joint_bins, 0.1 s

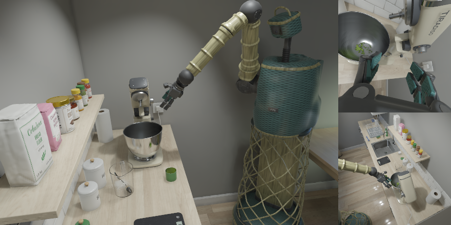R joints 156 -11 -29 123 -40 -26 70, 588 -538 354, 7 -66 -75, -84 -44 31, 74. Torso joints 757. Camera 1692 383 865, -72 -58 -37, -61 79 -5

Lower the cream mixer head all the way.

131 131 132 118 130 112 115 201 128
